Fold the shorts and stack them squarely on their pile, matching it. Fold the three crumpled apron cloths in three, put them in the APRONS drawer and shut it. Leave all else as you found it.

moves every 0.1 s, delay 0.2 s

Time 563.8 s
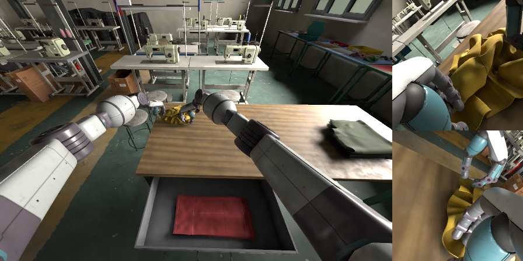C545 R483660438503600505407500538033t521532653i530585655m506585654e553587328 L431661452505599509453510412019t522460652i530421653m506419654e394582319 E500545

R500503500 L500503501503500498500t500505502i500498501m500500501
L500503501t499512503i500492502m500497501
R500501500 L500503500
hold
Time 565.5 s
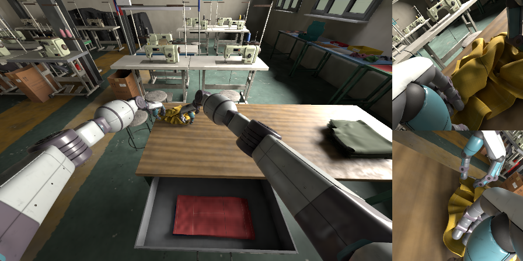C545 R484661438502600505408500539033t521532653i530585655m506585654e554588328 L431662453509598516453519414025t522464653i530419655m506419654e392586316 E500545

R500502500
R500502500 L500502500
L500502500
hold
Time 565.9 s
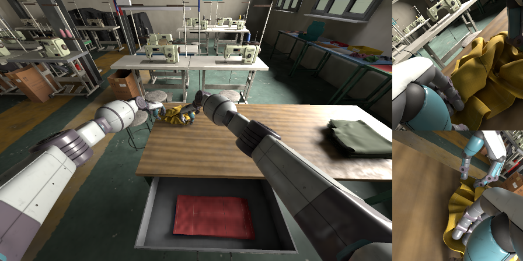C545 R484662438502600505408500539033t521532653i530585655m506585654e554588328 L431663453509598516453519414025t522464653i530419655m506419654e392586316 E500545

hold
R500502501 L500502501t500506501i500496500m500496501
Rm500500501 L501502502t500510501i500493500m500493501
L501502503499500501500t499513500i500493500m500493500
L501503504498499501500t500512500
R501503500 L501503504497499502500t500511500
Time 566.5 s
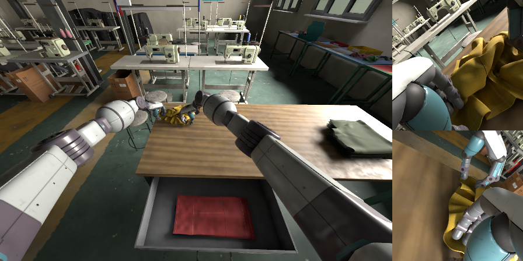C545 R484662438502600505408500539032t521532653i530584655m506585655e553588328 L431663454509598516453519414032t521467653i530414654m506414655e393586317 E500545

L501503503496500502500t500508501
L501503503495500503500t500506501
R500503501m500501500 L501503503494500503500t500503501
L500504503493500504500t501495500i500503500m500501500
